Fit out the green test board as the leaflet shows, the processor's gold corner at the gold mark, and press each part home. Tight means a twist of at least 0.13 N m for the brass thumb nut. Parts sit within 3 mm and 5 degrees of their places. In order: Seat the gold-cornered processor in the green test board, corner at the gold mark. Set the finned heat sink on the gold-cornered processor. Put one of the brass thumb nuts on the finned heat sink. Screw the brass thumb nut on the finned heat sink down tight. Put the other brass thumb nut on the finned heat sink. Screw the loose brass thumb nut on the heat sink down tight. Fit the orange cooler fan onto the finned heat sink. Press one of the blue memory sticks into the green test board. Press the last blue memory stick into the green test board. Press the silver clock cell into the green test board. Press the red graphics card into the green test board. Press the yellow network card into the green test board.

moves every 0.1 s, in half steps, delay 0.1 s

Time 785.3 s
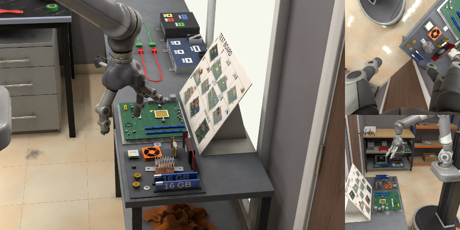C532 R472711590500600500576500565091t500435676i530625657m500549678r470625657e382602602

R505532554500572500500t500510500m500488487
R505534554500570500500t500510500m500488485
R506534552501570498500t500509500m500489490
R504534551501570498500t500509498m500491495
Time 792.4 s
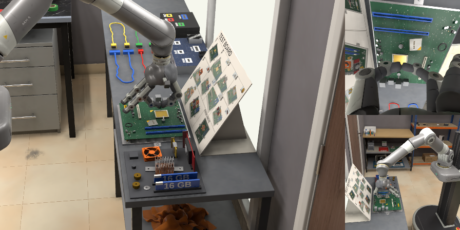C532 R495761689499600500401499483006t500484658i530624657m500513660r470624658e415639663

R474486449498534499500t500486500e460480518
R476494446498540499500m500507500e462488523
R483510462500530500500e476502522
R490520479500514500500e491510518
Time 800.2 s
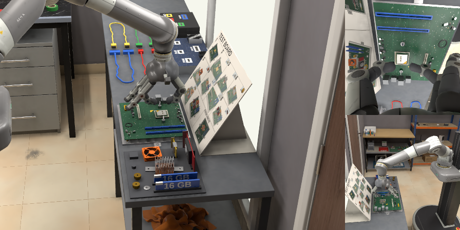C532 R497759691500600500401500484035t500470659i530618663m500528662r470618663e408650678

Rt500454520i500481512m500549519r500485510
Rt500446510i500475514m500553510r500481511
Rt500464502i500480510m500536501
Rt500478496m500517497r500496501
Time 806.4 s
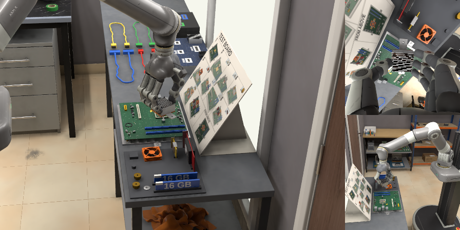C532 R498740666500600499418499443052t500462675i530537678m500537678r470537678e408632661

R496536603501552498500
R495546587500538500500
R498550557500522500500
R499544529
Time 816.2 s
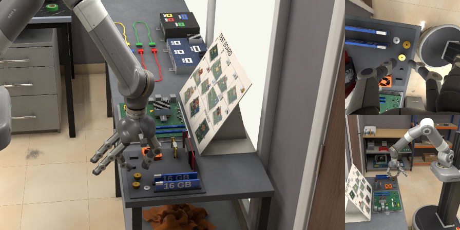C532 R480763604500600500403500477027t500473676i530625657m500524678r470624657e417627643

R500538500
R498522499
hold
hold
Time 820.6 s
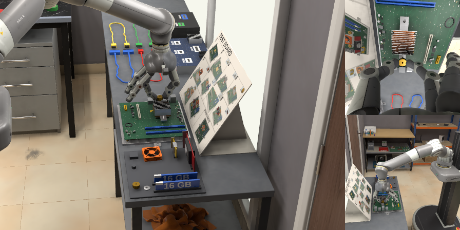C532 R495758705500600500401500484017t500479676i530614666m500519678r470613665e406654682

R500508500
R500510500
R501510498
R501510498
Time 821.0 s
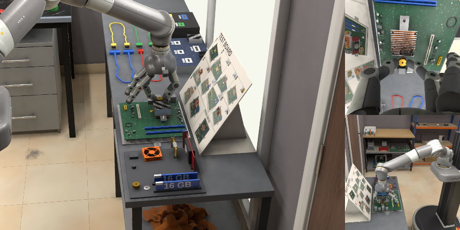C532 R495760705500600500401500484017t500479676i530614666m500519678r470613665e406655682

R500510500
R498510499
hold
hold
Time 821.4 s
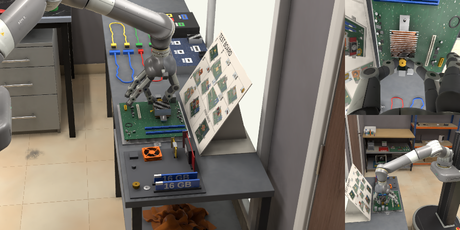C532 R495762705500600500401500484017t500479676i530614666m500519678r470613665e406655682

Rm500497499r500500501
Rt500501500m500499500
Rt500499500m500501500r500499500
Rt500498500m500502500r500499500
Rt500497500m500504500
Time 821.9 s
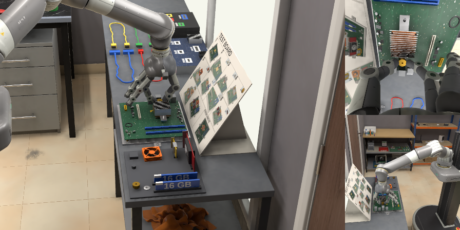C532 R495762705500600500401500484018t500478676i530614666m500519678r470613666e406655682

Rt500497500m500503500
hold
Ri500505496r500506496
R500500500i500507494r500508494
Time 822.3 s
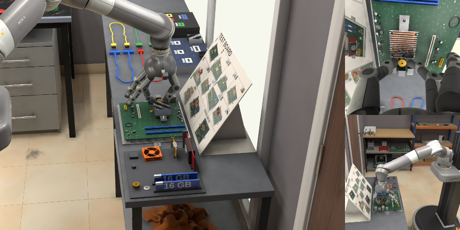C532 R495762705500600500401500484024t500475676i530614666m500523678r470613666e406655682

R500506500i500508493r500508494
R501510498502500501500i500506495r500506495
R507506490r500504497
R512500484i500502498r500503498
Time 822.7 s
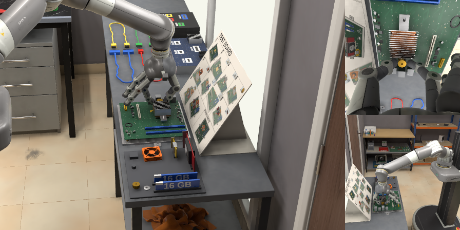C532 R495763705500600500401500484025t500474676i530623658m500523678r470622659e407656682

R513500495i500501499
R511500514
R507500521
R505500525m500496499
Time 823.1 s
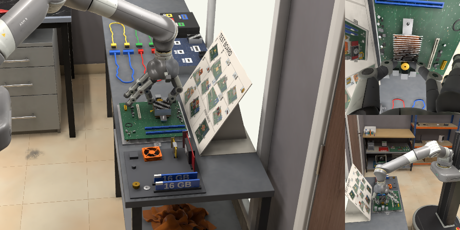C532 R497763704499600500401500484029t500474676i530624657m500527679r470625657e409657682

R506502523m500493498
R503500517m500492498
R481500506m500491498
R459498497m500492498
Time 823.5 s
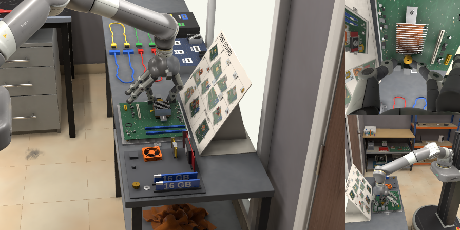C532 R497763709499600500401500484027t500474676i530625657m500525679r470625657e408659683

R464498487m500497499
R484500479m500502500
R499502475t500501499m500503501
R503502472t500504499
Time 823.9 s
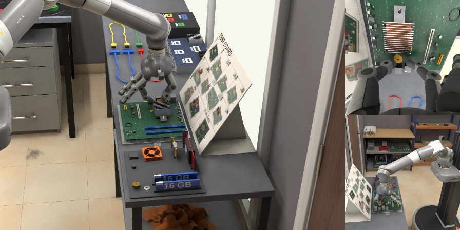C532 R492763707500600501401500484027t500471677i530625657m500521677r470625657e404654683

R501502471
R501502476t500508498
R514500489t500509498
R528500503t500509498
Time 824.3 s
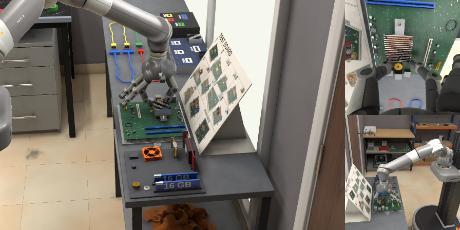C532 R493763702500600501401500484028t500471677i530625657m500523678r470625657e406654682

R528500512t500507498
R515500519t500503499
R506498523t500498500
R505500527t500496501
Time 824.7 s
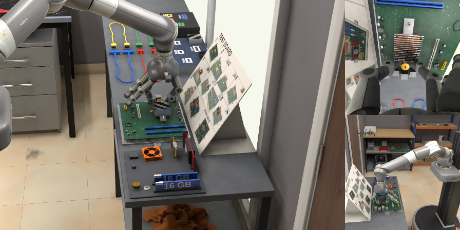C532 R497763705499600500401499484025t500479675i530625657m500527679r470625657e409658682

R506502523m500494498
R504500520m500492498
R480498508m500491498
R459498497m500491498
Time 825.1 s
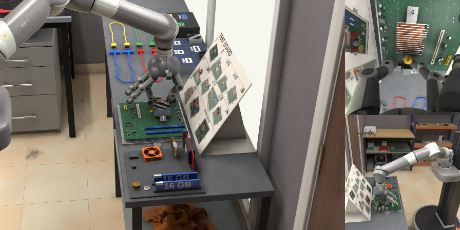C532 R497763709499600500401500484026t500476676i530625657m500525679r470625657e408659683

R464498487m500497499
R486500479m500502500
R499502475m500503501
R501502471
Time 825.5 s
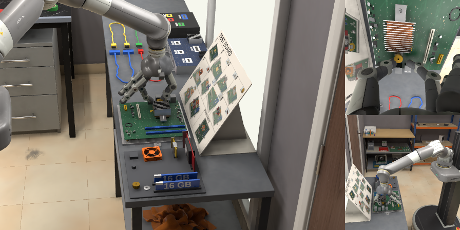C532 R492763707500600501401500484026t500472677i530625657m500521677r470625657e404654683

R501502471t500505499
R501502476t500507498
R514500489t500509498
R528500503t500508498
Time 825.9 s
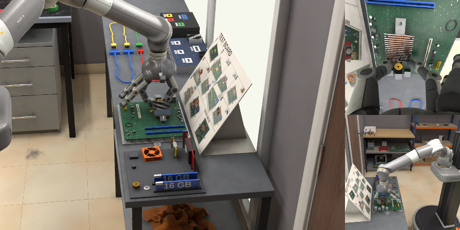C532 R493763702500600501401500484028t500470677i530625657m500522678r470625657e405653682

R528500512t500506498
R515502519t500503499
R506500523t500499501
R505500527t500497501
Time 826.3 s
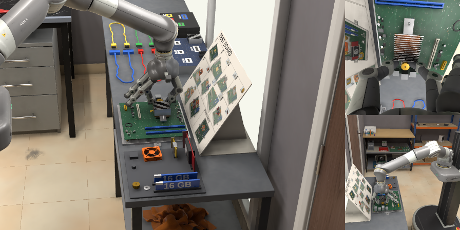C532 R497763705499600500401499484025t500478675i530625657m500527679r470625657e409658682

R506500523m500494498
R504498520m500492498
R480498508m500491497
R459500497m500492497
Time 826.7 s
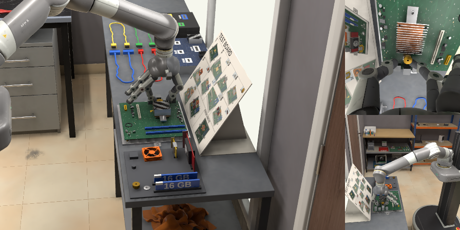C532 R497763709499600500401500484026t500476676i530625657m500525679r470625657e408659683

R464498487m500497499
R486498479m500502501
R499502475
R503502472
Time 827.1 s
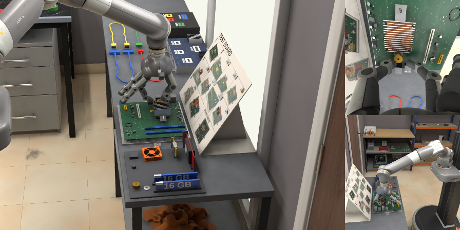C532 R492763707500600501401500484026t500471677i530625657m500521677r470625657e404654683

R501502471t500505499
R501502476t500507498
R514500489t500508498
R526500502t500508498
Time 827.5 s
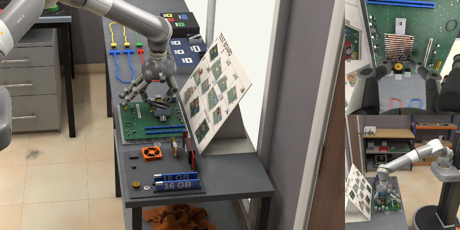C532 R493763702500600501401500484027t500472677i530625657m500522678r470625657e406654682

R523500503
Rt500503499
hold
hold
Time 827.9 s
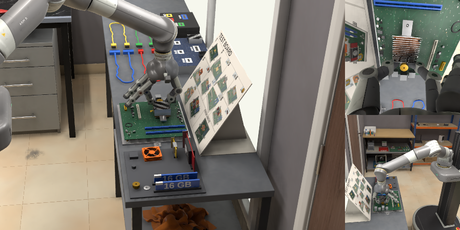C532 R497763703500600500401500484021t500478675i530625657m500522678r470625657e408656681

R504498509t500499500
R508496520t500499501
R506498523t500497501
R505500525t500497501
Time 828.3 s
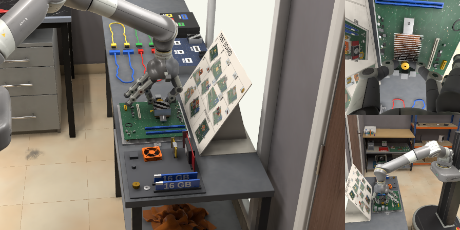C532 R497763704500600500401500484025t500478675i530625657m500527679r470625657e409657682

R505500522m500493499
R503500517m500491498
R480500508m500491498
R461500498m500491498
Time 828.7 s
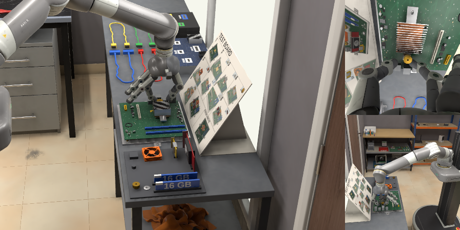C532 R497763709499600500401500484026t500475676i530625657m500525679r470625657e408658683

R464498487m500497499
R483500480m500502500
R498500477
R503500470m500503501
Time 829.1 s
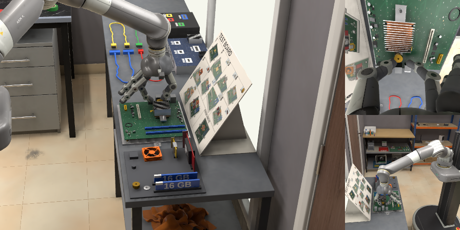C532 R492763707500600501401500484026t500471677i530625657m500521677r470625657e404654683

R502502470t500505499
R501502476t500507498
R513500491t500508498
R528500503t500508498
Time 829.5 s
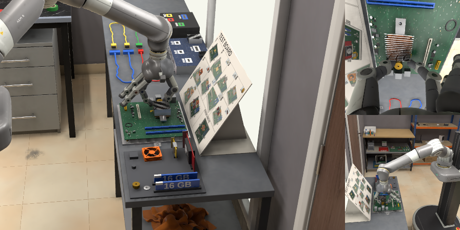C532 R493763702500600501401500484028t500471677i530625657m500523678r470625657e406654682

R528502512t500506499
R515502519t500502500
R506498523t500498501
R505498527m500496499
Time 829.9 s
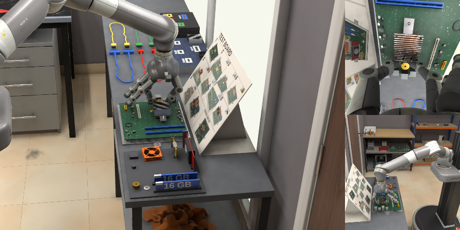C532 R497763704499600500401499484025t500478675i530625657m500526679r470625657e409657682

R506500523m500493498
R503500517m500492498
R481500506t500499500m500491498
R461498498m500492498
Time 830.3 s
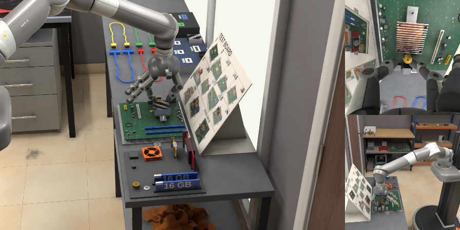C532 R498763709499600500401499484028t500476676i530625657m500527679r470625657e409660682

R463498488m500497499
R483500480m500502500
R499500475
R503502470
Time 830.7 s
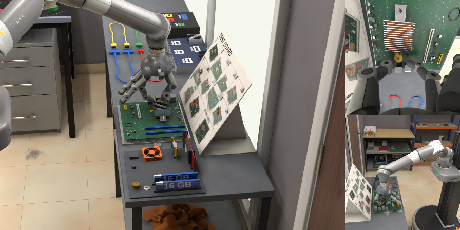C532 R492763707500600501401500484026t500471677i530625657m500521677r470625657e404654683

R501502471t500505498
R501502476t500507498
R514500489t500508498
R528500503t500508498
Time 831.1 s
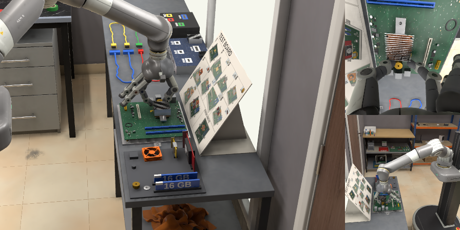C532 R493763702500600501401500484028t500470677i530625657m500522678r470625657e405653682

R528500512t500506498
R515502519t500503499
R506500523t500499500
R505500527t500497501
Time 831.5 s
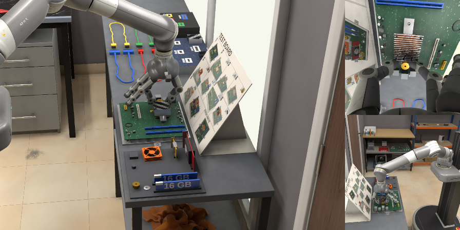C532 R497763705499600500401499484026t500478675i530625657m500527679r470625657e409658682

R506500523m500494499
R505498518m500492499
R481498506m500491499
R459500497m500492498
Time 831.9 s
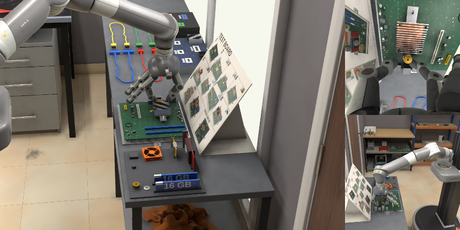C532 R498763709499600500401500484026t500476676i530625657m500526679r470625657e408659683

R463498488m500497499
R485500481m500501500
R499500475m500503501
R502500470
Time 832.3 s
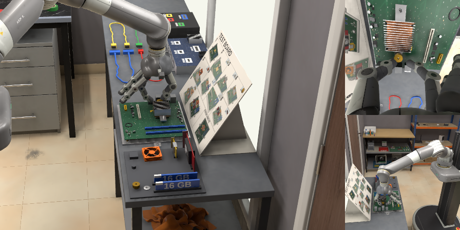C532 R492763707500600501401500484025t500472676i530625657m500521678r470625657e404654683

R501502471t500505499m500502500
R501502476t500507499
R514500489t500509498
R528500503
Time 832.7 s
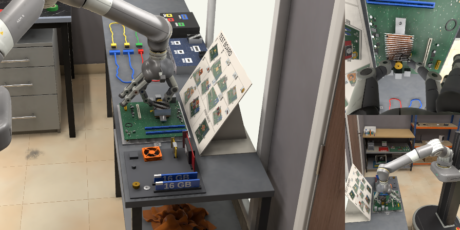C532 R493763702500600501401500484029t500470677i530625657m500523678r470625657e405653682

R527502513t500506498
R517502520
R506498523t500499500
R504498524t500497501m500496499
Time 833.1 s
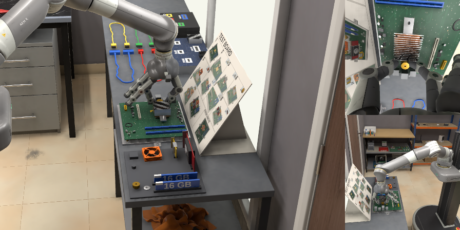C532 R498763705499600500401499484026t500478675i530625657m500528679r470625657e409658682

R506500523m500493499
R505500518m500492499
R481500506m500491498
R460498500m500492498
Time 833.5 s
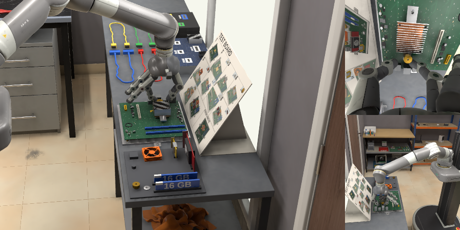C532 R497763709499600500401499484026t500476676i530625657m500525679r470625657e408659683

R465498498m500497499
R487500498m500502500
hold
hold
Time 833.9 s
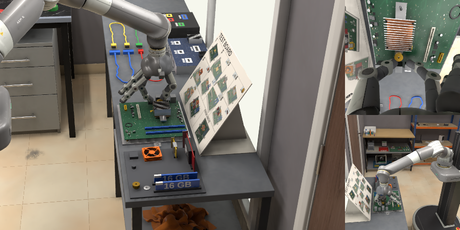C532 R492763709500600501401500484022t500475676i530625657m500521678r470625657e404656684

R498500490
R499500479
R502500474
R503500470
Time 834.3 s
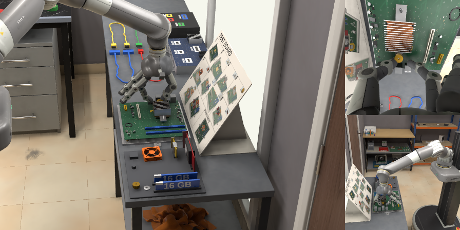C532 R492763707500600501401500484027t500472677i530625657m500522678r470625657e404654683

R501502471t500504499
R501502476t500506498
R514500489t500507498
R528500503t500507498
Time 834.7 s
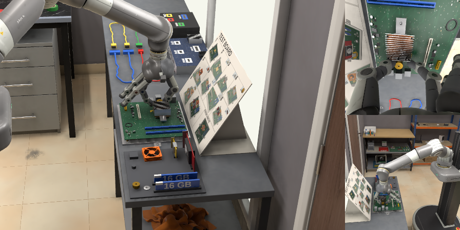C532 R493763702500600501401500484027t500472676i530625657m500522678r470625657e406654682

R528500512
R515500519
R506500523t500499500m500499500
R505502527t500498501m500495500
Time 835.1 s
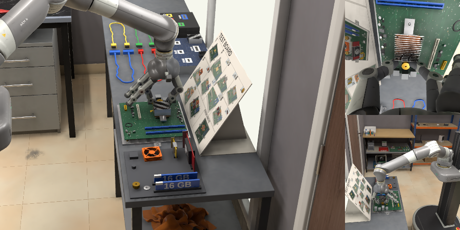C532 R498763705499600500401499484028t500477675i530625657m500529679r470625657e409658682

R505500525m500492499
R505498518t500498501m500490498
R481498506m500489497
R459500497t500499500m500490497
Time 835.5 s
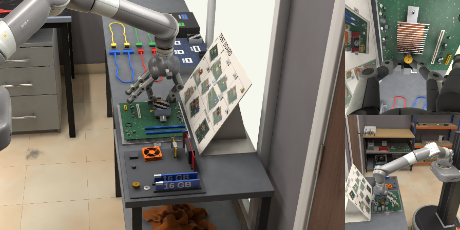C532 R498763709499600500401499484027t500475676i530625657m500526679r470625657e408659683

R463498488m500496499
R485500481m500502501
R501500476m500504501
R503500472
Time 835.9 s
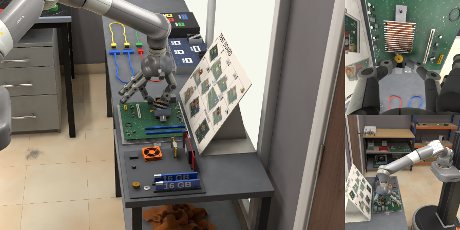C532 R492763707500600501401500484024t500472676i530625657m500520678r470625657e404654683

R501500471t500504499
R503502477t500506499
R514502489t500507498
R528500503t500507498
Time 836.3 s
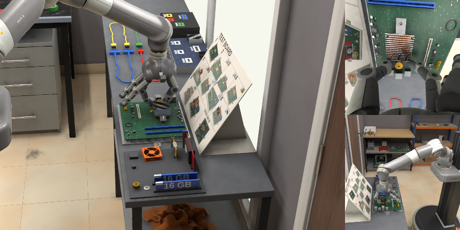C532 R493763702500600501401500484027t500472677i530625657m500523678r470625657e406654682

R528500512
R517500520
R506500523t500499501
R505500527t500498501m500495499
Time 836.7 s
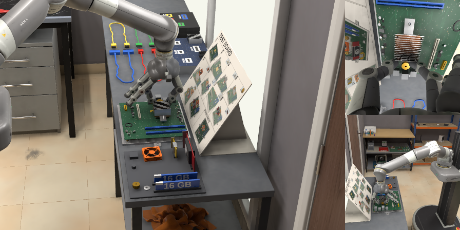C532 R498763704499600500401499484027t500477675i530625657m500528679r470625657e409657681

R505500525m500492498
R505500518m500490497
R483500507t500499500m500489497
R459500497m500490498
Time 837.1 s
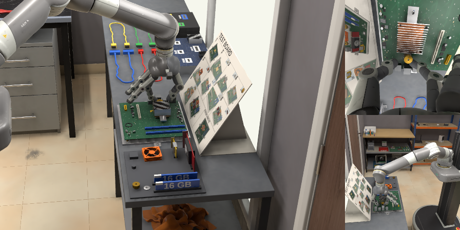C532 R498763709499600500401499484027t500476676i530625657m500526678r470625657e408659683

R463496488m500495499
R483498480m500502501
R501500476m500504501
R503502472
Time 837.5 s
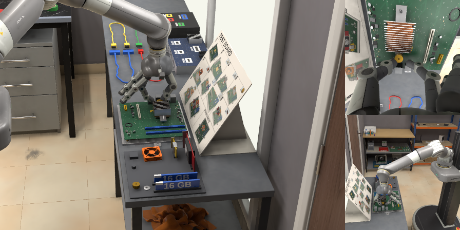C532 R492763707500600501401500484024t500472677i530625657m500520677r470625657e404654683

R501502471t500504499
R503502477t500506498
R514500489t500507498
R528500503t500507498
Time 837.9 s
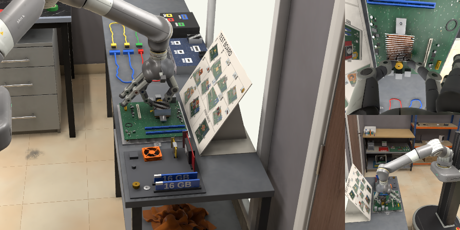C532 R494763702500600501401500484027t500472676i530625657m500522678r470625657e406654682

R523500503
hold
Rt500500501
Rt500499501
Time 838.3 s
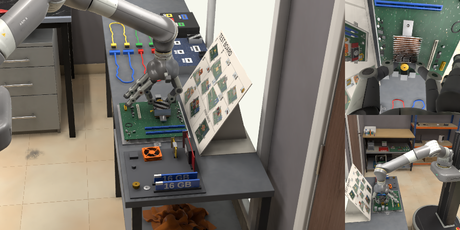C532 R497763703500600500401500484022t500478675i530625657m500523678r470625657e408656681

R502500501
R504498509t500498500
R505498518t500498500
R504500524
